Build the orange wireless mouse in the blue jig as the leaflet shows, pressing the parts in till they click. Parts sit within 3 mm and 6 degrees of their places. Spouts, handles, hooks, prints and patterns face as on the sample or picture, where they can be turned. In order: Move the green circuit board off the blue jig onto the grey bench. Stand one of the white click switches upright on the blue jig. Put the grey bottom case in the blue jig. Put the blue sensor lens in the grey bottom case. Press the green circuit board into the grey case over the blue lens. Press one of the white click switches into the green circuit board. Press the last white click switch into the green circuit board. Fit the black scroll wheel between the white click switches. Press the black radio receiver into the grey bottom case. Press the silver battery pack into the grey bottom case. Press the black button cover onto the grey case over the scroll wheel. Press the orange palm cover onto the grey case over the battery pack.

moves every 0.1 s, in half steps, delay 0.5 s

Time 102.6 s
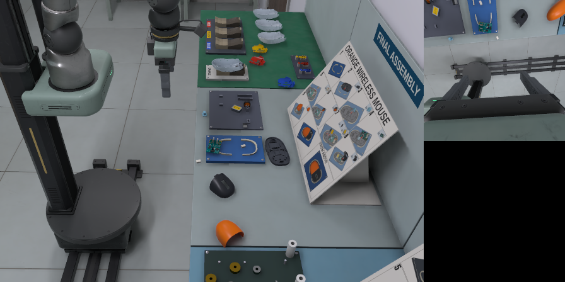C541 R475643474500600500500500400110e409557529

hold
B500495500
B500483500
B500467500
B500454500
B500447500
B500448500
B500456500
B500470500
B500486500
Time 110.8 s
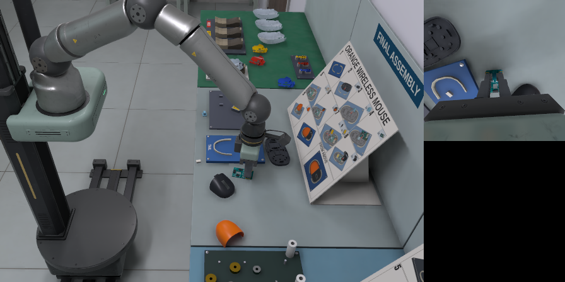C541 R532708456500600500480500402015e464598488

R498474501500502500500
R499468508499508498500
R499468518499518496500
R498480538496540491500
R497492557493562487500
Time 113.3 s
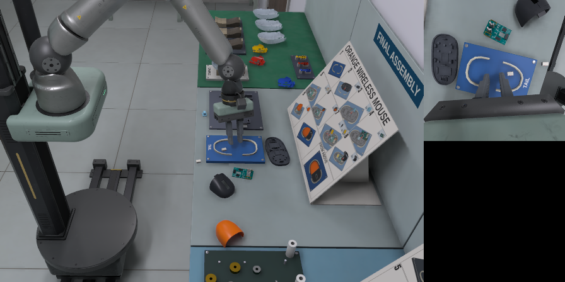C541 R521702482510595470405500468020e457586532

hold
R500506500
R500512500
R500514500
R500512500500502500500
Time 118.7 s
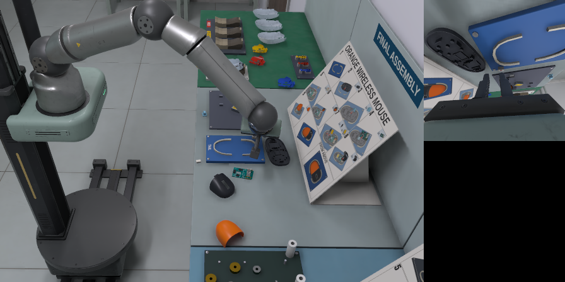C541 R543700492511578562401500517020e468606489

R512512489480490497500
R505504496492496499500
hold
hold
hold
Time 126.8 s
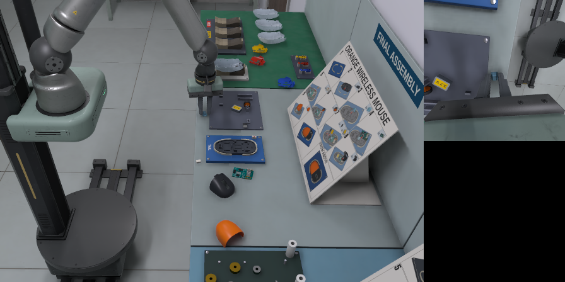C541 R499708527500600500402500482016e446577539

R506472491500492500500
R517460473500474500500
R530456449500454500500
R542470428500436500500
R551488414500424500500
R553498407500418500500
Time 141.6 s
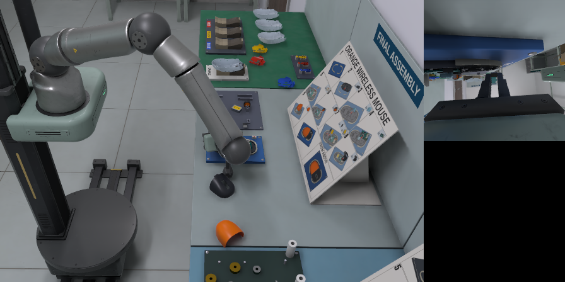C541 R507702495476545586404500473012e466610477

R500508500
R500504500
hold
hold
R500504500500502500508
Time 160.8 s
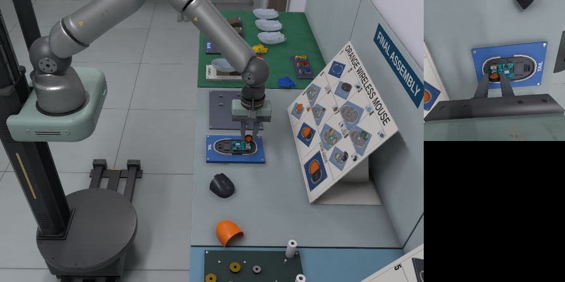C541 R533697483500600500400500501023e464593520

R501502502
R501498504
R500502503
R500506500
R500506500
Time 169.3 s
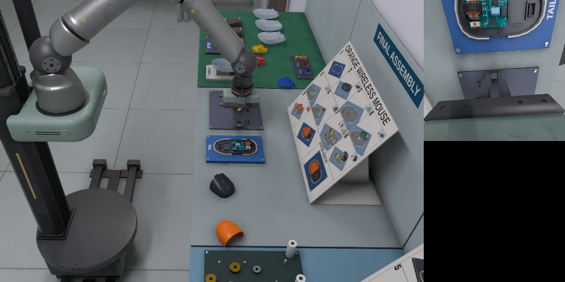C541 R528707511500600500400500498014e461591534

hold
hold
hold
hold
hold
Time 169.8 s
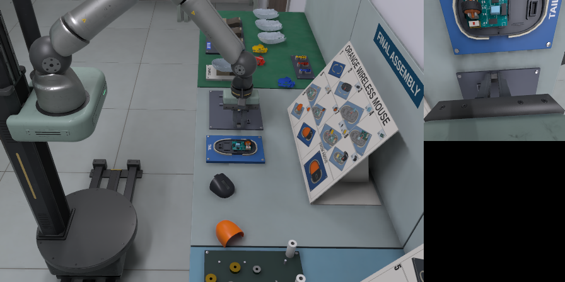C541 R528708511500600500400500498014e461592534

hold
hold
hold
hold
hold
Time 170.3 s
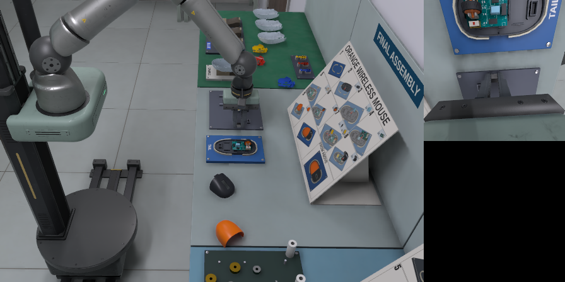C541 R528708511500600500400500498014e461592534

R500502500500500500508
hold
hold
hold
R500494500497500500500
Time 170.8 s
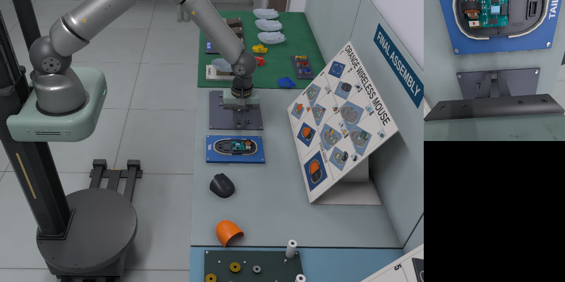C541 R528708511500600500400500498014e461592534

R500482500494500499500
R500476503483500500500
R500480500466500500500
R501490504450500499500
R500496503440500499500
R501498504437500499500e477584635
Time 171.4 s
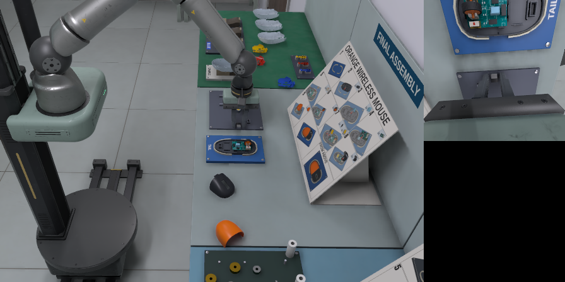C541 R528707511500600499400500498022e461592534

R501500502437500499500
R501500502444500498500
R501498502460500499500
R501498502477500499500
hold
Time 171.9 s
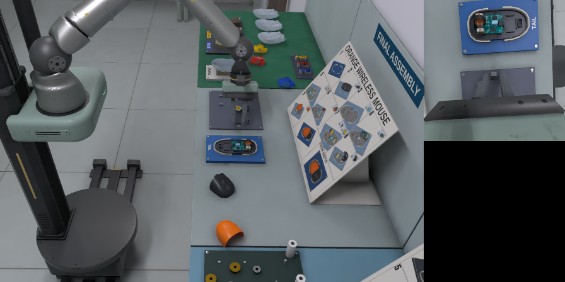C541 R527704511501592460400500498022e456598556

hold
hold
hold
hold
R499502498
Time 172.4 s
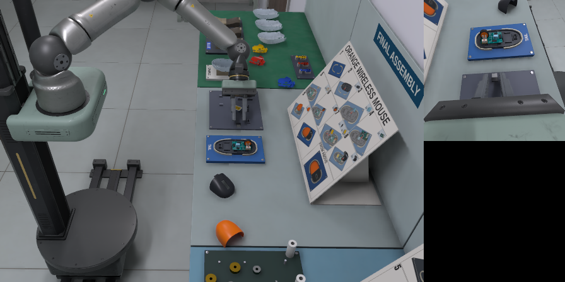C541 R528703512501571429400500498022e451618578

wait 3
R500506503
R500512503
R501514502
R500512500
hold
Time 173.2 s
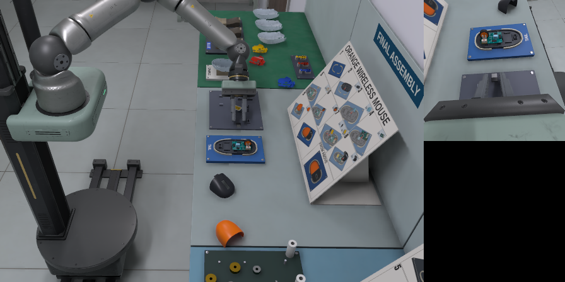C541 R528704512501571429400500498022e451619578

hold
R500502500500500500487
hold
hold
hold
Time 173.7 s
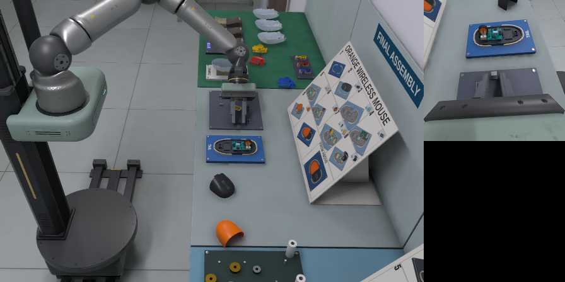C541 R528706512501571429400500498022e452621578

R500500500500498500495
R499488498503496500500
R498474494510492500500
R493460483524478502500
R488458474537464507500
R484472467548454512500
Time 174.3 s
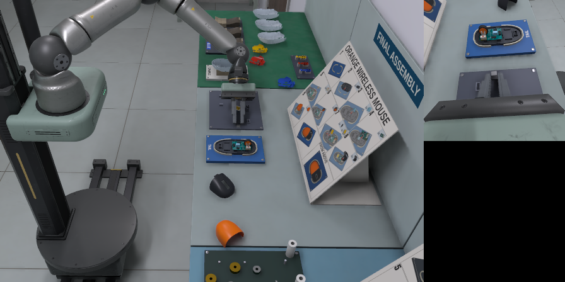C541 R527706512501570429400500498014e452621578

R483490466551450515500
R483496466550448521500e508410338
R484498467548448525500e513446347
R484500467547448530500e520476354
R483498463546446536500
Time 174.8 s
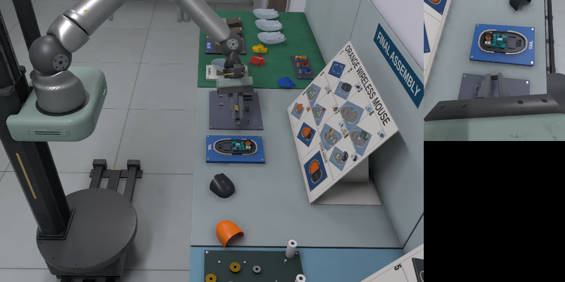C541 R525698508512584447403499477014e449602570

R481500464541444542500
R480502462536444546500
R480502462532444551500
R480502462526444553500
R481504464517446554500
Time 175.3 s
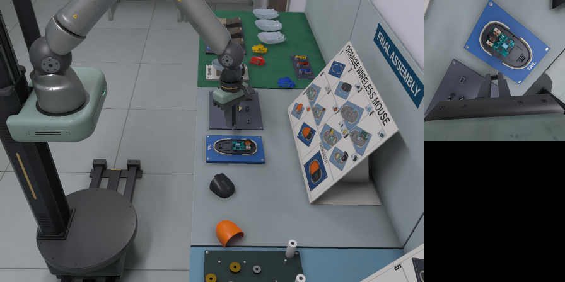C541 R521697498504600494426499433014e452580528

R481508464513448555500
R484514472508458546500
R489520481502470530500
R494516492499482516500
R498508497497494507500
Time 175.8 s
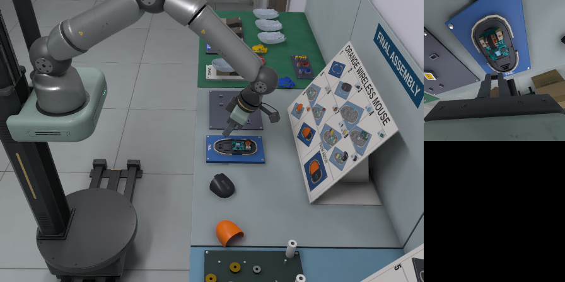C541 R516697488456589513471500404014e466596506

hold
R500500500500500500500
hold
hold
R501502502
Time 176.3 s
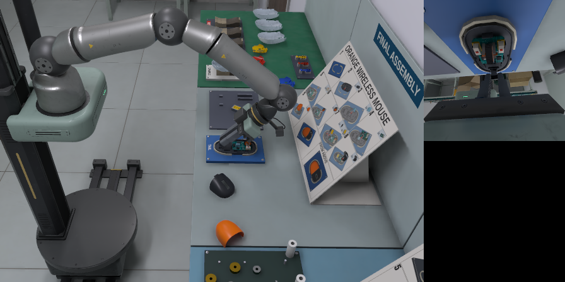C541 R513700482430571500500500400014e476617504

R501504502
R501506502
R501506502
R500506500
R500508500
R498510501
R497514500
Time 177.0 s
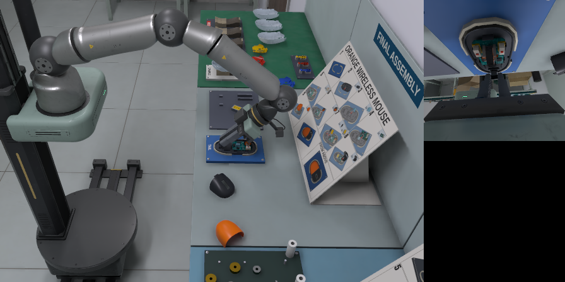C541 R513701483429571500500500400014e477618504

R496518501
R496524501
hold
hold
R496520501
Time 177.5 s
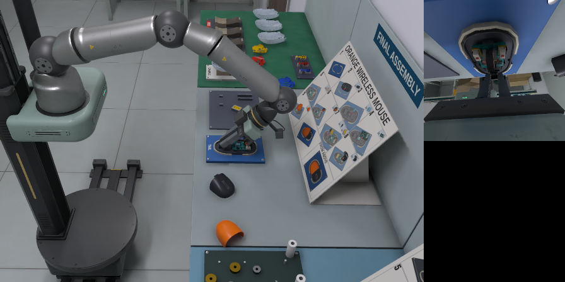C541 R513702483429571500500499400014e477619504

R497512500
R500506500
R500500500
R500498500
hold
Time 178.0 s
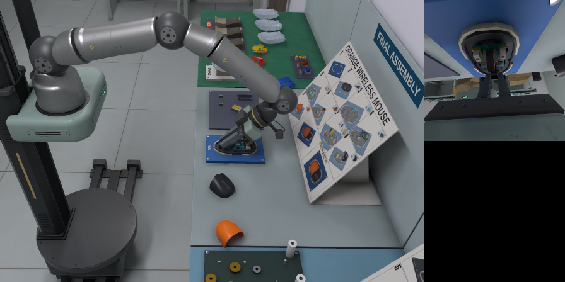C541 R513702483428570500500499400014e477621504

hold
hold
hold
hold
R501498502
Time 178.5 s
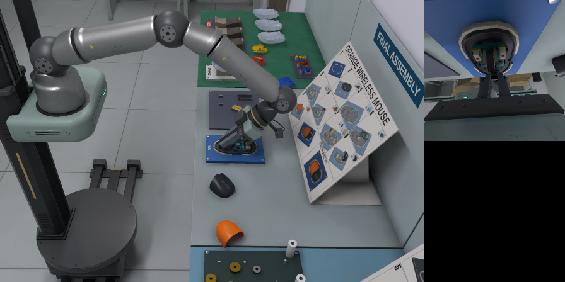C541 R513702483429571500500500400014e477619504

hold
hold
R503500500502500499525
hold
R500502500
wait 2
R503492510499494496500
R508482524499486488500
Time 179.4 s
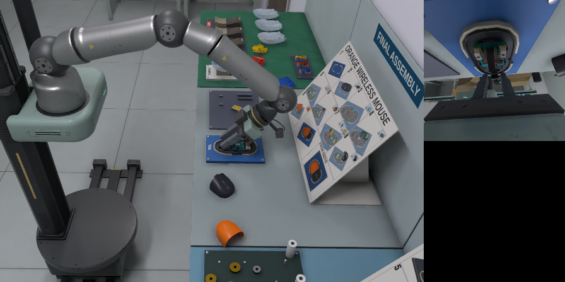C541 R513702483429571500500500400026e477619504

R512482548502472479500
R519492570505458469500
R525498586507450463500
R526498590512448462500
R526500590517448463500
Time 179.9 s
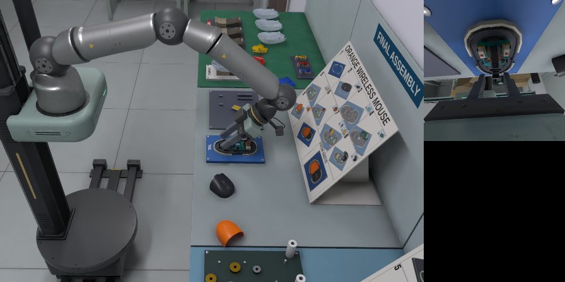C541 R513701484431573498503500400039e476618505

R525500593520448463500
R524500591524446465500
R526498590526446468500
R523504580527454476500
R519514568525462480500
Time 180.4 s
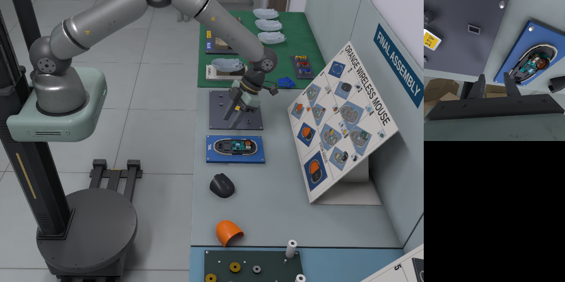C541 R519699505462590482544500410039e468598519

R513522542518474487500
R507524520
R502520506502498499500
R500508503502500499500
hold
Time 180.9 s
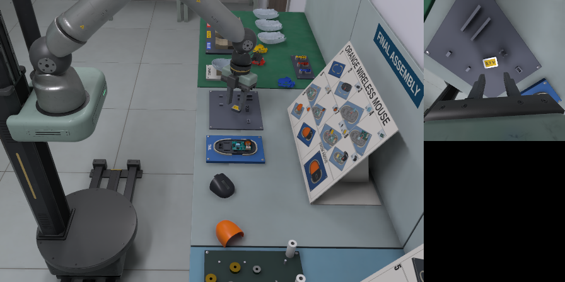C541 R525700529495600494580500441039e458585521

hold
R502506499
R502510499
R502512499
R500510500
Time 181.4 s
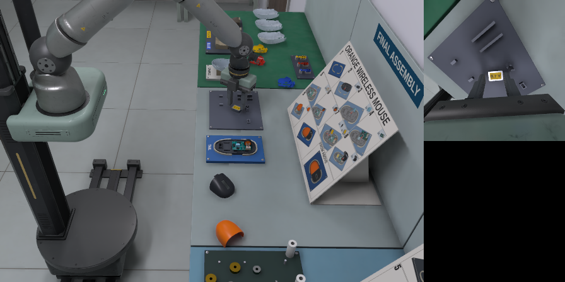C541 R527704533500600500585500448039e459586519

hold
hold
hold
R500500500500500500486
hold
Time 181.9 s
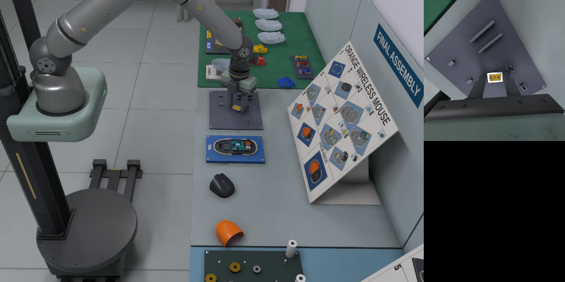C541 R527706533500600500585500448039e460587519

hold
hold
R499494498
R499480491500504500500
R496468474500516500500
R490460448500530500500
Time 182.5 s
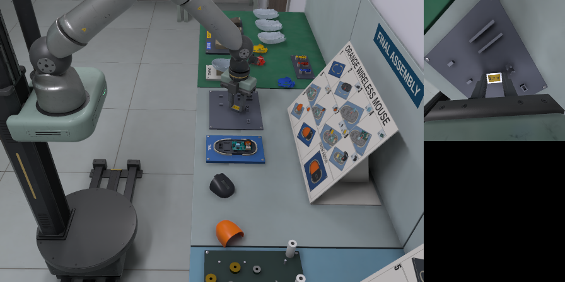C541 R527707533500600500585500447030e460588519

R486468426501542502500
R483484411501550502500
R482496407498556501500
R481500405498556501500
R482500404500556500500e493492480
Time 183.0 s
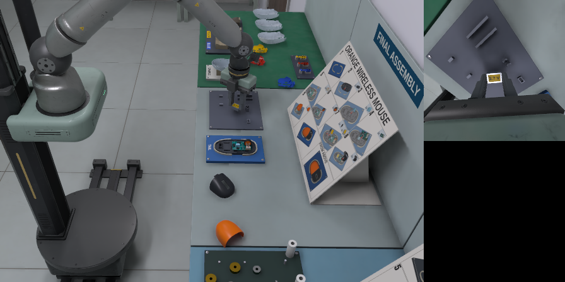C541 R526702529500600500580500441030e458585518

R481500402500556500500e495494479
R481502410500552500500
R484508420498546501500
R488514439498534501500
R494520467499520498500
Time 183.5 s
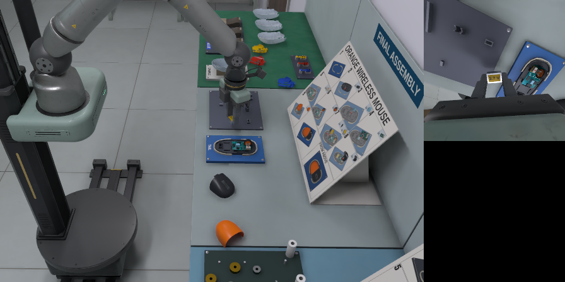C541 R521698504500600500542500409030e454580511

R497518485499508498500
R499510496500502500500
hold
hold
hold
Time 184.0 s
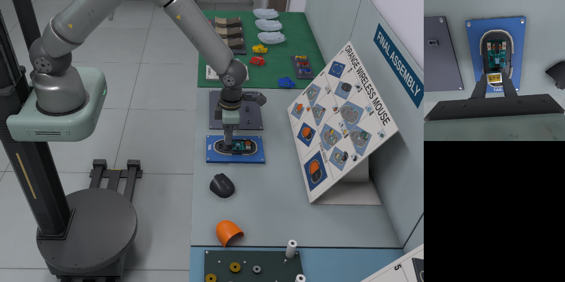C541 R517700484499600500504500400030e454581505

R498502501
R498504501
R500504500
R500506500
R500506500
R500508500
R500516500
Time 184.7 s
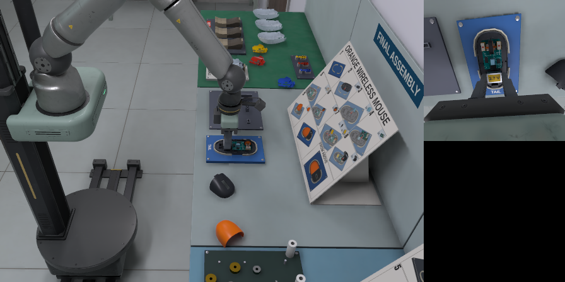C541 R517703482500600500500500400030e455582504

R500522500
R500530500
R500536500
R500534500
hold
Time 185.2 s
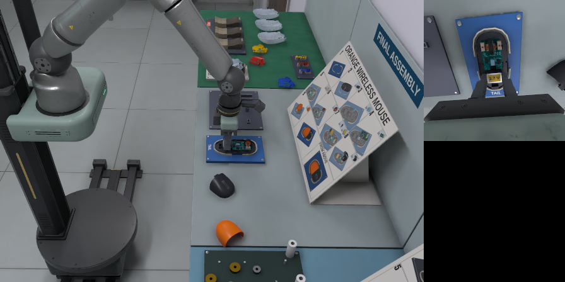C541 R517704482500600500500500400030e456583504

R500520500
R500508500
R500500500
R500494500
R500492500
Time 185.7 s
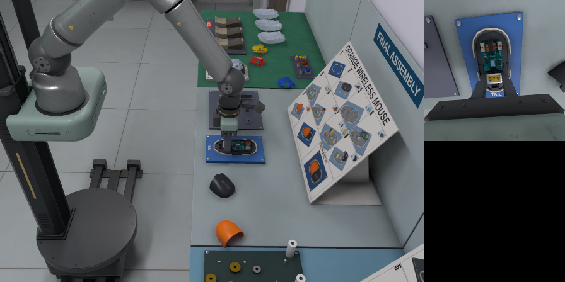C541 R517705482500600500500500400030e456583503

R500494500
hold
hold
R500502500
R500506500
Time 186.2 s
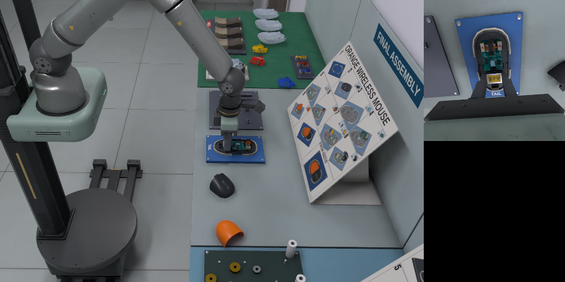C541 R517704483500600500500500400030e456583504

hold
hold
hold
R500500500500500500533
R500502500
hold
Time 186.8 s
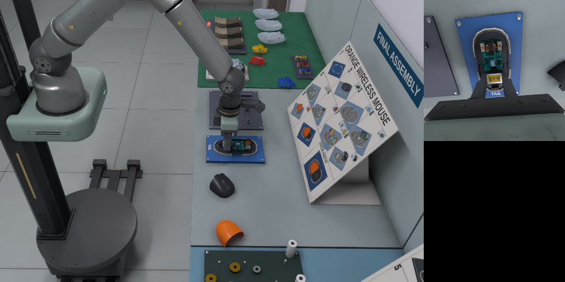C541 R517705483500600500500500400030e456583504

hold
R499494498500502500500
R499480496500504500500
R500466476500514500500
R497458445500530500500
R495466412500548500500
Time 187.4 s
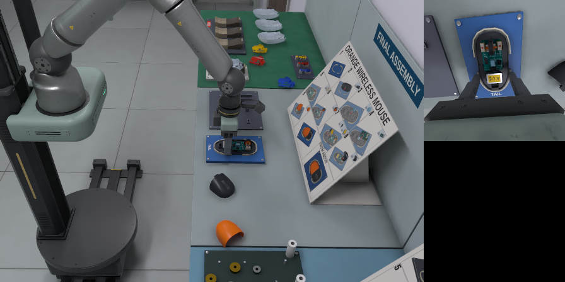C541 R517705483500600500500500400063e456583504

R493482389500562500500
R492496377500568500500
R491502375500568500500
R494508396500558500500
R496516426500540500500
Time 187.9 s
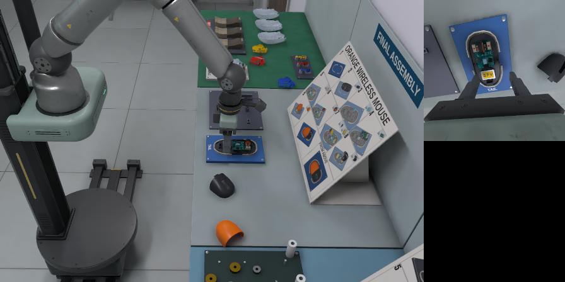C541 R517698477500600500488500401063e453580502

R498516460500522500500
R498510484499510498500
R500502497
hold
hold
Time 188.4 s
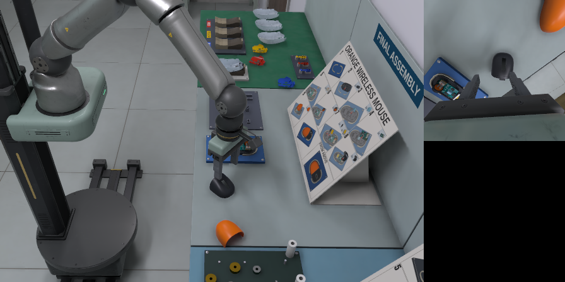C541 R515696448500600500437500422063e456587491

R500508500
R501516502
R501530502
R500536500
R499532498500500503500
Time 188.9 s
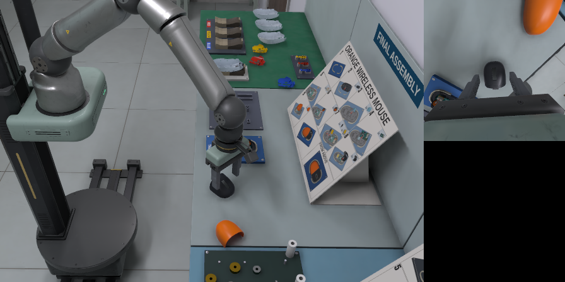C541 R515699440500600500426500433063e457589489

R500520500
R501510502500500500500
R500502500
hold
R500500500
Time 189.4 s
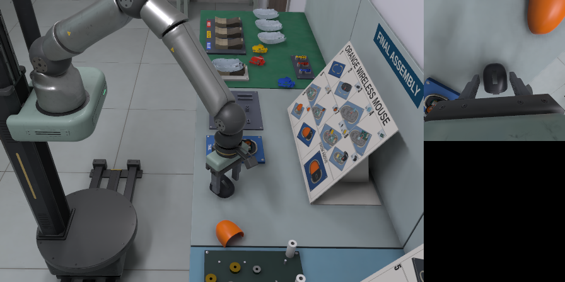C541 R515705440500600500426500432063e459592488

R500500500500500500486
hold
hold
hold
R500498500
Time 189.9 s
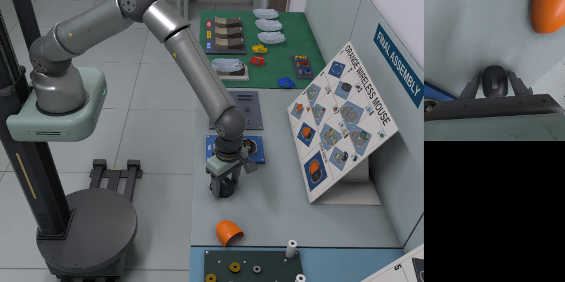C541 R515707440500600500426500432063e460594487

R504486505500498500500
R507470513500492500500
R515448534500480500500
R522436558500468500500
R534444577500458500500
R537462585500452500500
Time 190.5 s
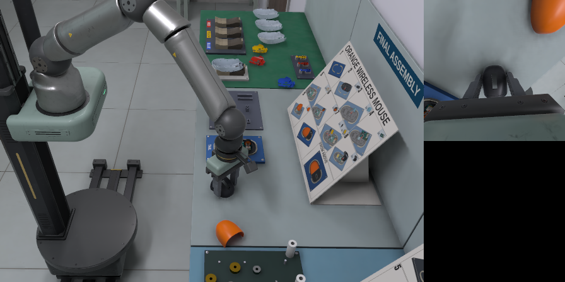C541 R515707440500600500426500432052e460594487

R538482586500452500500
R536496587500452500500
R538502586500452500500
R537506582501452502500
R529522568501462502500
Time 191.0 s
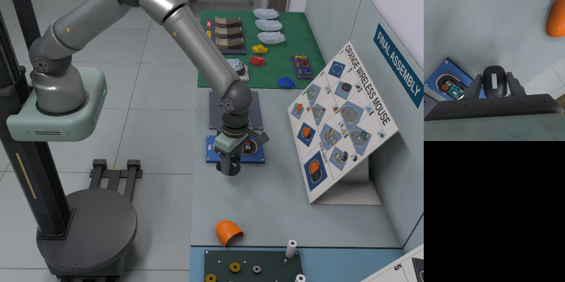C541 R520694452500600500444500417052e457586494

R520540548502474499500
R510538525502486499500
R504530509500494500500
R501516502
hold
